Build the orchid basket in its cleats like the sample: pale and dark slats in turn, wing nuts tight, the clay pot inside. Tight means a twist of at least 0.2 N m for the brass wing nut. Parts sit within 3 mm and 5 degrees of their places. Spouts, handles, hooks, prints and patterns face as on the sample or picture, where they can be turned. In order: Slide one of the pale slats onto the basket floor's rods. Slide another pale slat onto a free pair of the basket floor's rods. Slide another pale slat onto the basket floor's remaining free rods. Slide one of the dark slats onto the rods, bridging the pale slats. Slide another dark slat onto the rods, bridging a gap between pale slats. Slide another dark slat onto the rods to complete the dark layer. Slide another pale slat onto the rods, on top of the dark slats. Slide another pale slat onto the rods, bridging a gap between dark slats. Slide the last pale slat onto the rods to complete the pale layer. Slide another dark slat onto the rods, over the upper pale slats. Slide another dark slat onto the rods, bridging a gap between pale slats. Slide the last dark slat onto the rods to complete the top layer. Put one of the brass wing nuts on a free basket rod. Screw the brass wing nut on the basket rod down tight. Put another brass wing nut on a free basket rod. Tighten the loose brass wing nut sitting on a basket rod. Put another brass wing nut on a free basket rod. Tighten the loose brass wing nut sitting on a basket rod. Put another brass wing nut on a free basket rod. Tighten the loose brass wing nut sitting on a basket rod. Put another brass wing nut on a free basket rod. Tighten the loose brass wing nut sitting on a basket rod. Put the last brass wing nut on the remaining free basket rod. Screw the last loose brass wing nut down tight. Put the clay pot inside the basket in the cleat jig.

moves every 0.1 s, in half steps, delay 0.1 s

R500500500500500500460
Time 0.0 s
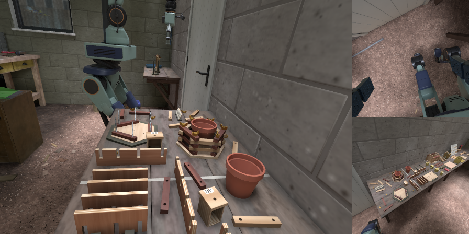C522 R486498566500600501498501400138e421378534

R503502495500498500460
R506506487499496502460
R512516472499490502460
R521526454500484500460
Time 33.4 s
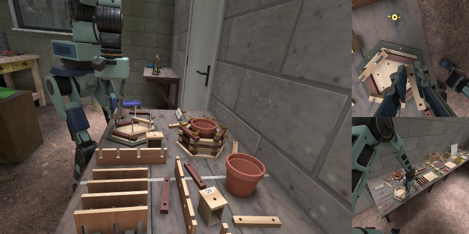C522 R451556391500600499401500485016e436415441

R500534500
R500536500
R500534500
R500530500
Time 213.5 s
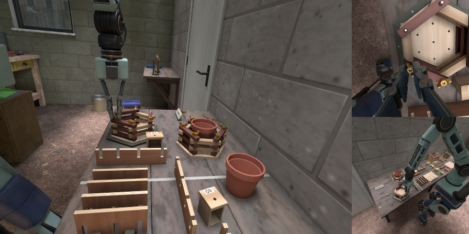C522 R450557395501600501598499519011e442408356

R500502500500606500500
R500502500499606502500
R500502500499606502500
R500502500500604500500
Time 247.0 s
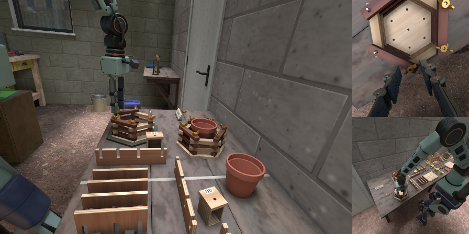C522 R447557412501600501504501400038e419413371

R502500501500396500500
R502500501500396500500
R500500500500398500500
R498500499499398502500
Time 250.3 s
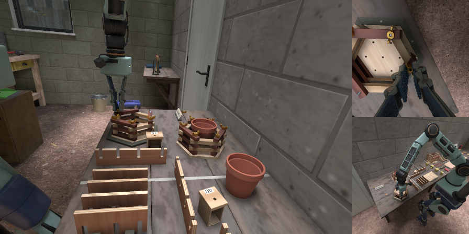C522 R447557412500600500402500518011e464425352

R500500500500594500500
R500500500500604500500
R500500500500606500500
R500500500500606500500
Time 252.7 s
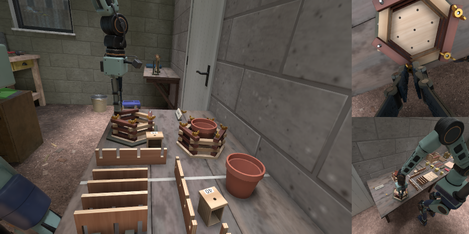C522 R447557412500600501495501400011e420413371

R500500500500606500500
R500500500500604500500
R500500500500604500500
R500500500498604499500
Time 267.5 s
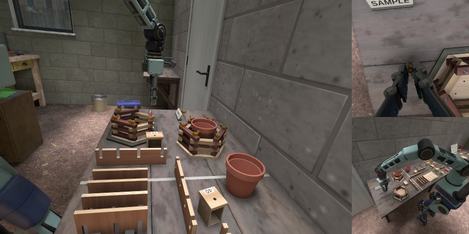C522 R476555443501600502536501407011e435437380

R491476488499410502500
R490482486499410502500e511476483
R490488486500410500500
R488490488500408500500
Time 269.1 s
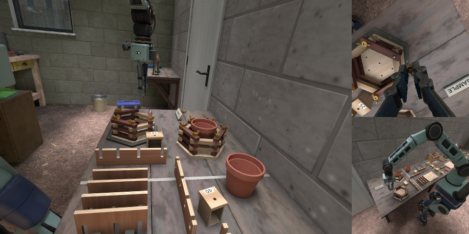C522 R466545430500600500509500600011e450421362

R486500484500408500500
R487502483499408502500
R486502484499408502500
R488504485500410500500
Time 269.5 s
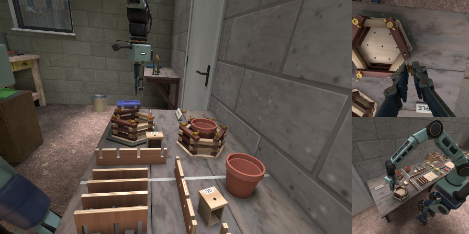C522 R463545427500600500444500583011e454420358

R488504485500418500500
R491506488500432500500
R495504492500454500500
R498502496500474500500
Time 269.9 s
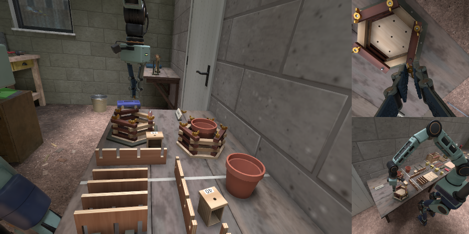C522 R461546423500600500407500536011e459421355

R498502499499488502500
R500502500500494500500
R500502500500496500500
hold
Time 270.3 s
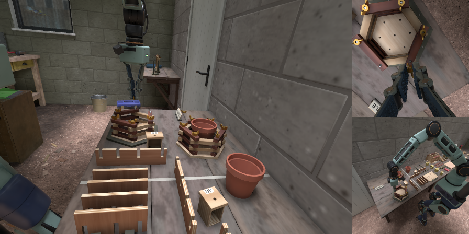C522 R461547423500600500403500523011e460422354

hold
hold
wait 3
R500508500
R500518500
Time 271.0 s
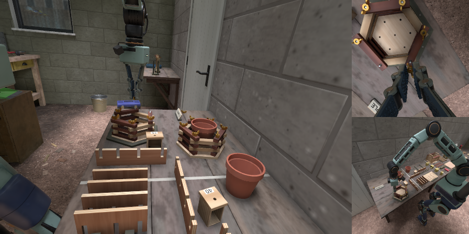C522 R460547423500600500403500522011e460422354

R500528500
R500530500
R500524500
R502518501
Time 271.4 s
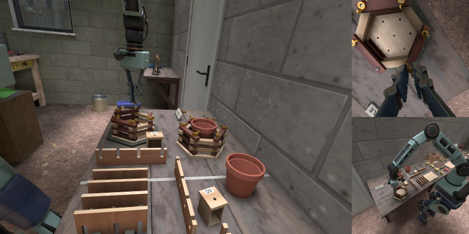C522 R460553423500600499403500522011e461426356

R502514501
R500512500
R500508500
R500506500
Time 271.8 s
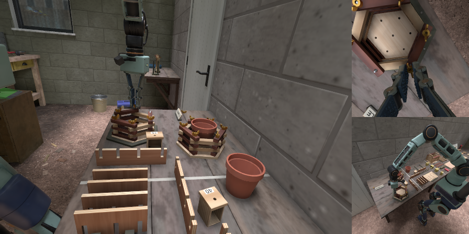C522 R461556423500600500403500522011e461427357

hold
hold
R499500497
R499496497
hold
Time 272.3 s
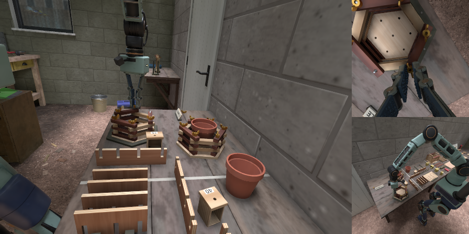C522 R461556423500600500403500522011e461427357

R500500500
R500506500
R500508500
hold
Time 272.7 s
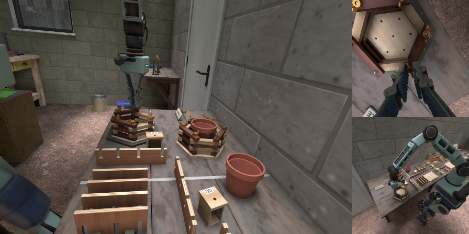C522 R461556423500600500403500522011e461427357

hold
hold
hold
R500504500
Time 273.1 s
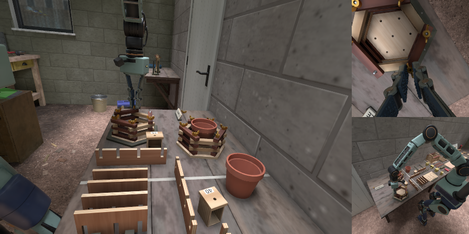C522 R461556423500600500403500522011e462427357

R500506500500504500500
R500506500500522500500
R500504500500546500500
R500504500500574500500
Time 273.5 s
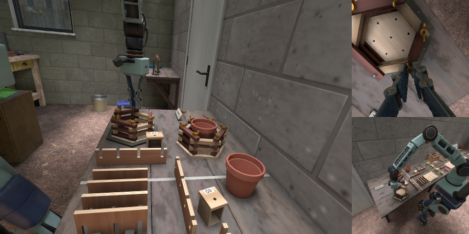C522 R461557423500600500406500533011e461427358

R500504500500596500500e467484519
R500504500500606500500
R500504500500606500500
R500504500500608500500
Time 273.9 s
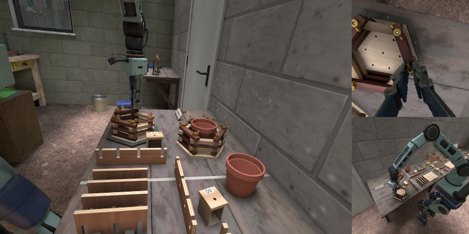C522 R461557423500600500450500586011e455424361

R500504500500606500500
R500504500500606500500
R500504500500608500500
R500504500500606500500
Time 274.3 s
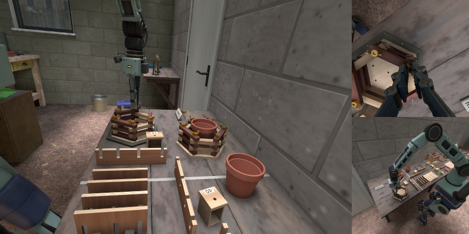C522 R461557423500600501525499597011e448422364

R500504500498606499500e457496523
R500504500498606499500
R500504500500606500500
R500504500500608500500
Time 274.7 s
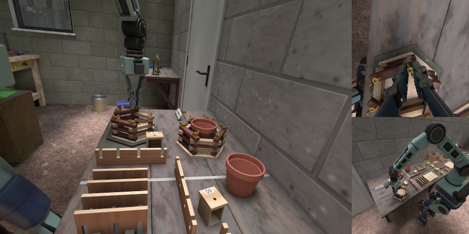C522 R461557423500600501586499551011e441420368

R500504500500608500500
R500504500500606500500
R500504500499606502500
R500504500499608502500e459508521
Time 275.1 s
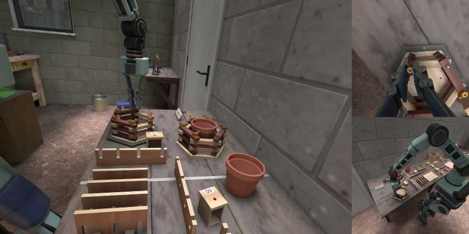C522 R461557423501600501597500475011e433420372

R500504500500608500500
R500504500500608500500
R500504500500608500500
R500504500498606499500
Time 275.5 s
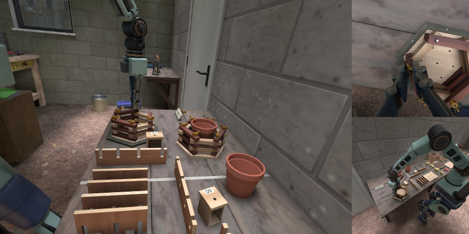C522 R461557424500600501549501413011e425421376

R500504500500606500500
R500504500500608500500
R500504500500608500500
R500502500500606500500
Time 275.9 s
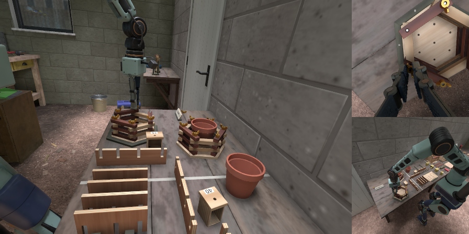C522 R461556424500600501474501403011e418424379

R500502500500606500500
R500502500498606499500
R500502500498608499500e461526518
R500502500500608500500
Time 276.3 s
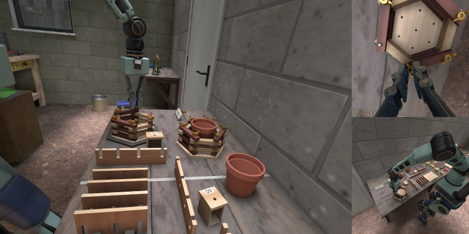C522 R461556424501600501413501450011e411427381

R500502500500602500500
R500502500500576500500
R500502500500544500527
R500502500500500500500
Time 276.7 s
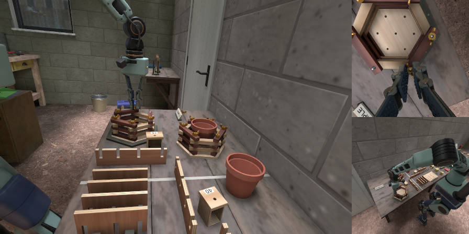C522 R460556424501600502401500512012e405431384

R500502500500460500500e506498499
R500500500500426500500
R500498500500406500500
R502498501500396500500
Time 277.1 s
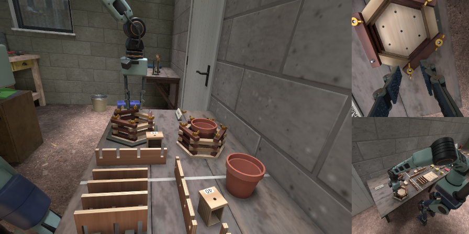C522 R460557424501600501403501475039e406430383

R500498500500396500500
R499498502500396500500
R500500500500396500500
R500500500500398500500e528488489
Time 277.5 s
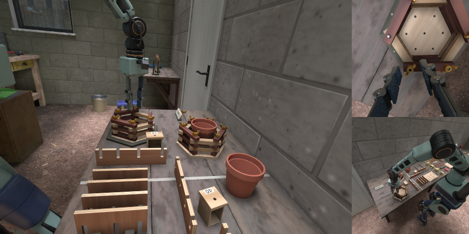C522 R461556424500600501449501414039e414425381

R500500500500398500500
R500498500500396500500
R500498500500398500500
R500500500500396500500
